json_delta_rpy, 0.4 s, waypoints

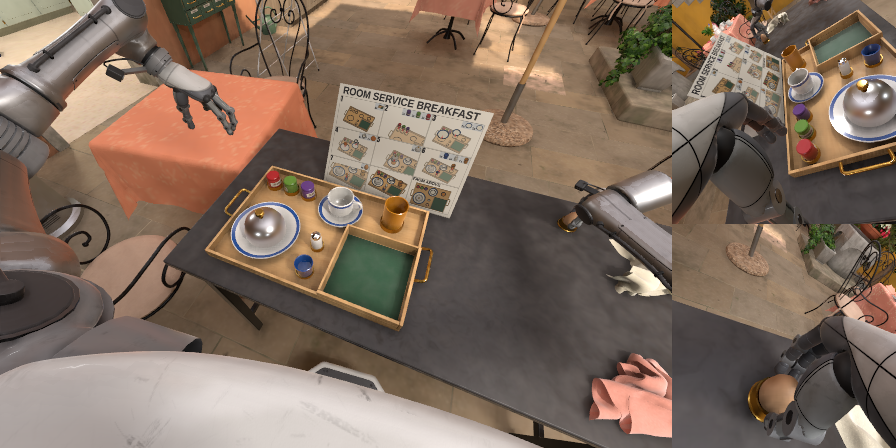R 732 -544 856, 0 0 -100, 86 -52 0, 42, tips 14 20 134, 26 80 136, 7 77 135, -11 43 72. L 629 491 1052, 0 0 -100, -16 99 0, 95, tips 10 5 134, 26 -106 136, 6 -107 135, -11 -44 71. Base. Head 14 54. Camera 127 18 1458, 56 14 -82, 25 -97 0

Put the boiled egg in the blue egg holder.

{"right": {"grip": 0.29, "thumb": {"thumb_x": 0.8, "thumb_y": 3.1, "thumb_z": 0.0}, "index": {"index_x": 0.0, "index_y": -10.0, "index_z": 0.0}, "middle": {"middle_x": 0.0, "middle_y": -4.6, "middle_z": 0.1}, "ring": {"ring_x": 0.0, "ring_y": 0.8, "ring_z": -0.4}}, "left": {"position": {"x": 0.0, "y": -0.1, "z": 0.0}, "thumb": {"thumb_x": -0.4, "thumb_y": -0.1, "thumb_z": 0.0}, "index": {"index_x": -0.3, "index_y": -0.9, "index_z": 0.0}, "middle": {"middle_x": 0.0, "middle_y": 0.1, "middle_z": 0.0}, "ring": {"ring_x": 0.0, "ring_y": 0.0, "ring_z": 0.1}}, "base": {"forward": -0.1, "left": 0.2, "turn_left": 0.0}}
